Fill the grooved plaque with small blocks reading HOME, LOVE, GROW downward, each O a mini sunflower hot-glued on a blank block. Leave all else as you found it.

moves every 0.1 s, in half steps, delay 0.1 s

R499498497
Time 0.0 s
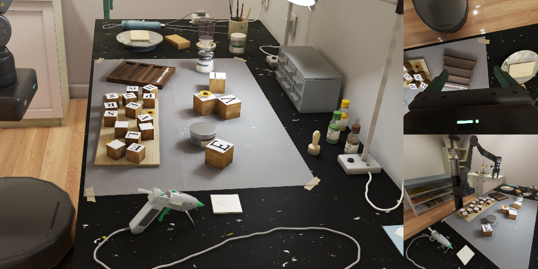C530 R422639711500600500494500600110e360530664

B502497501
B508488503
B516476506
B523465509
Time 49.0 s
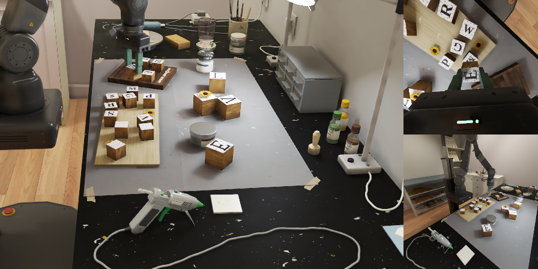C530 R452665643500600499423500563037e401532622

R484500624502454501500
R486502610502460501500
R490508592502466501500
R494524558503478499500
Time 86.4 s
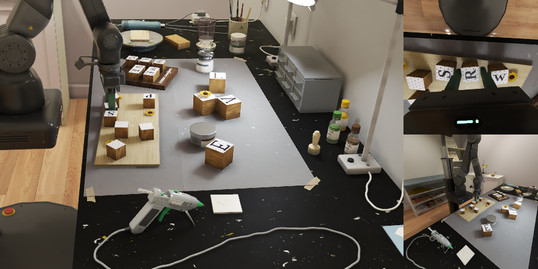C530 R438684606500600500472500596046e416536614

hold
R500500500500500500485
hold
hold
hold
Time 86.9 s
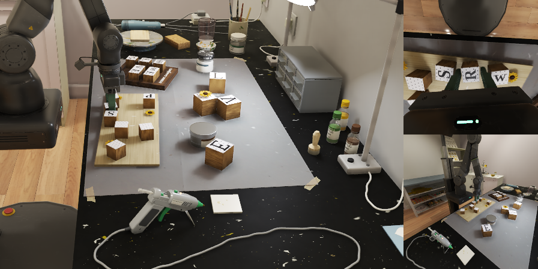C530 R438684606500600500472500596046e416536615

hold
hold
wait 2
R498486499500500500490
R498470499
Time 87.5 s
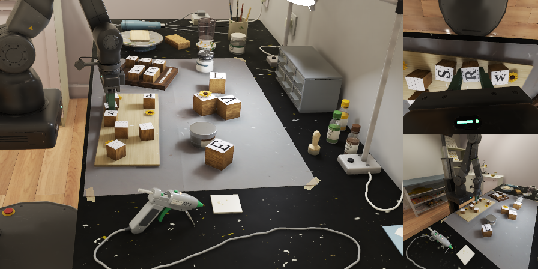C530 R438684606500600500472500596037e416536615

R498452499
R500438500
R499432508500496500500
R499436522500492500500
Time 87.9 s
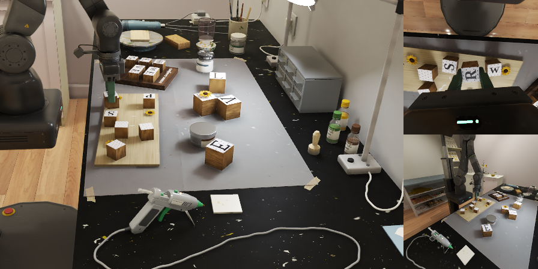C530 R438673606500600500471500596037e404530609

R501458553500484500500
R503480582500474500500
R503494606500464500500
R502500619502460501500
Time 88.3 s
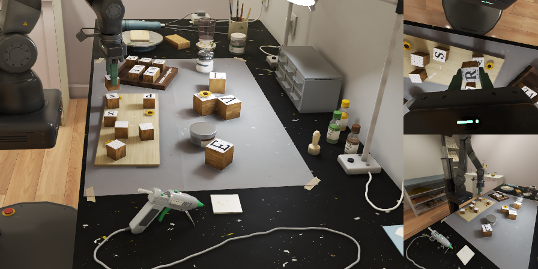C530 R439665620500600499457501590037e392527608

R501502625502460501500
R503500626502460501500
R503500626502458501500
R503500626502458501500
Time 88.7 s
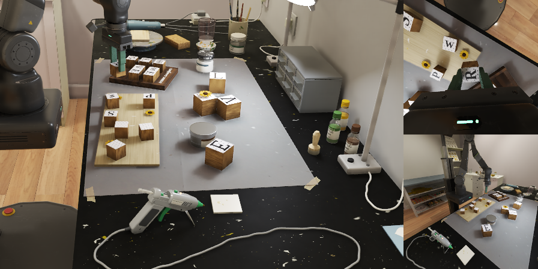C530 R439665647500600499432501573037e393529619

R502502623502458501500
R502502623502458501500
R504500624502460501500
R503500622503460499500
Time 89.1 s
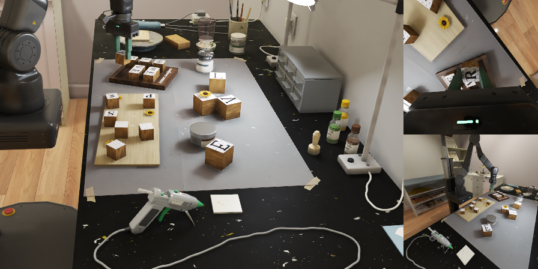C530 R440665674500600499412500548037e396534633

R502504608503464499500
R501510588500470500500
R502524555500482500500
R502534525502492501500
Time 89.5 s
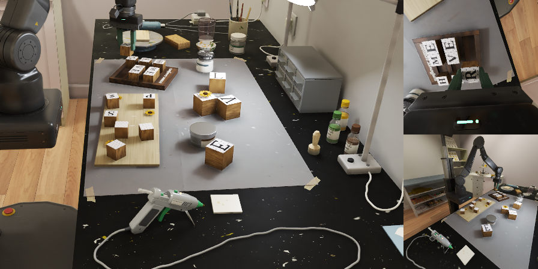C530 R440667696500600499403500525037e397541647

R501528507
R500518500
R499508497501500498500
hold
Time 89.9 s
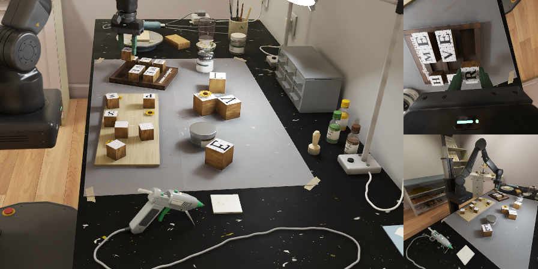C530 R441672698500600500403500523037e399544652

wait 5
R499498497
hold
R499498497
hold
hold
R499510497
R501522498501500503500
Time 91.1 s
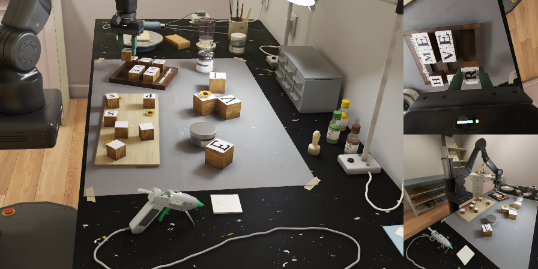C530 R441672698500600500403500523037e399544652

R503530499504500511500
R502532501505500518500
R502526501504500519500
R502518501502500514500
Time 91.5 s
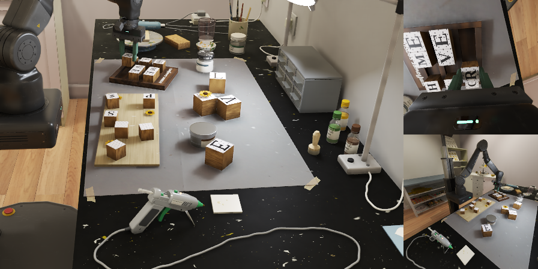C530 R441679698493600502403493523037e404548655

R503510497
R503504497501500498500
R501504498496502485500
R497508501494500473500
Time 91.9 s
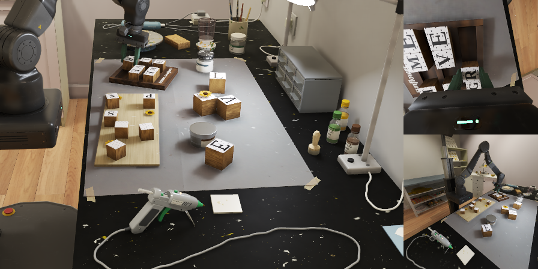C530 R442682698487599503404487523037e407550657

R495508502496498479500
R497506501
R500504500
R498502499500502500510
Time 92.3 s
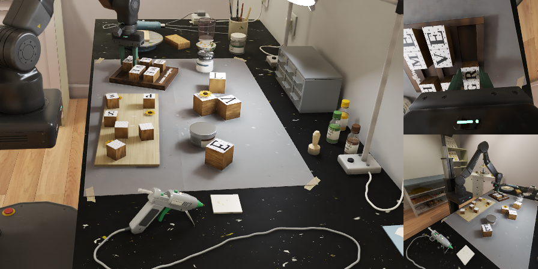C530 R441683698500600500403500523037e403550659

R498500499500502500509
hold
hold
hold
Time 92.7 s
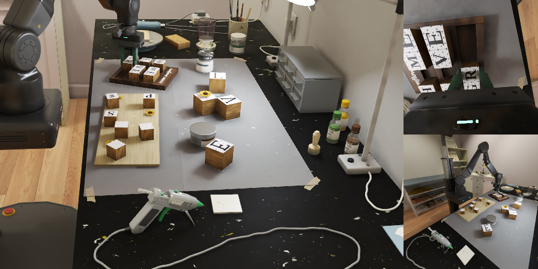C530 R441684699500600500403500524037e403551659

R499498497
hold
hold
R498474499
R499448497
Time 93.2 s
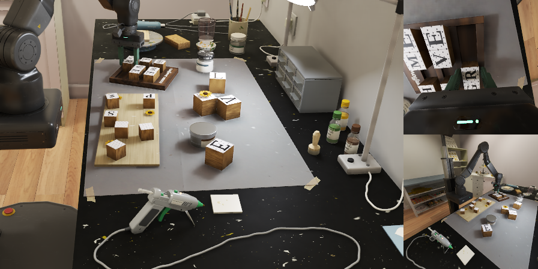C530 R441684699500600500403500524046e403551659

R499434488500508500500
R498438475500522500500
R498460446500550500500
R496484415500578500500
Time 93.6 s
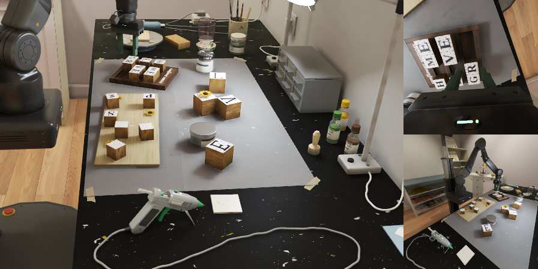C530 R441671695500600500407500536046e399544651

R494496395500598500500
R494498386500608500500
R493500383500612500500
R493500383500612500500
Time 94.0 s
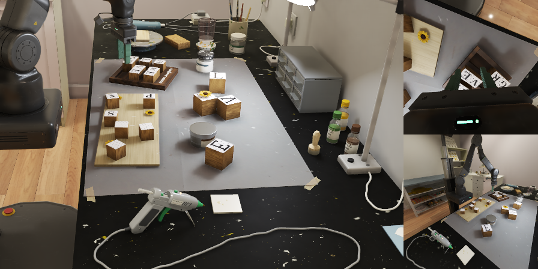C530 R440670672500600500456500590046e398537639

R493500383500612500500
R493498383500614500500
R493498383500614500500
R493500383498610499500
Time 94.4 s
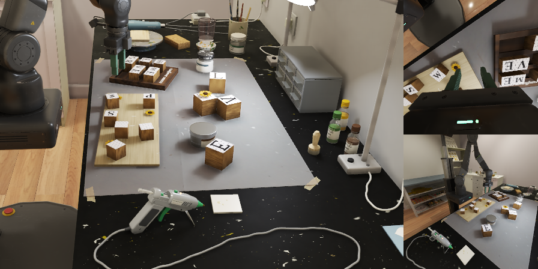C530 R438670647500600501539499592046e397532626

R494510390497604501500
R496516406500592500500
R498512436500562500500
R498506466498532499500
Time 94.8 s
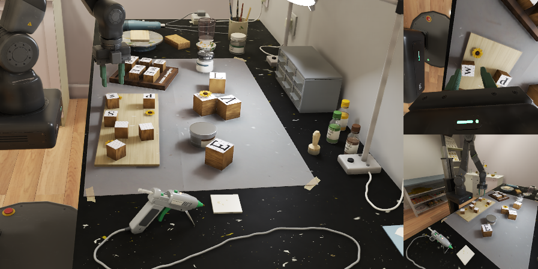C530 R437672625500600501591500542046e398530617

R499502487498512499500
hold
hold
hold
R500500500500500500500
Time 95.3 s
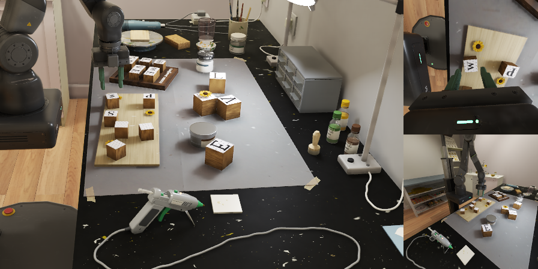C530 R437672622500600500594500534046e399530615

hold
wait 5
R498512499
R498526499500502500500
R500540500
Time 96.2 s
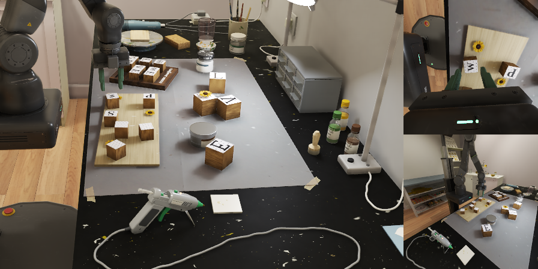C530 R437674622500600500594500534046e400530616

R500546500
R500538500
R500526500
R498512499
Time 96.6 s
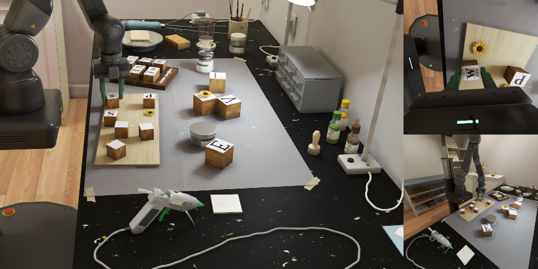C530 R437683622500600500594500533046e410535623

hold
hold
R500500500500500500485
hold
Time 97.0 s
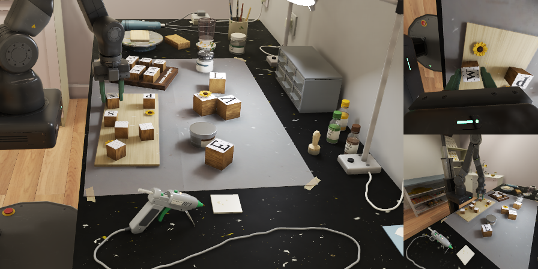C530 R437684622500600500594500533046e412536624

hold
hold
hold
hold
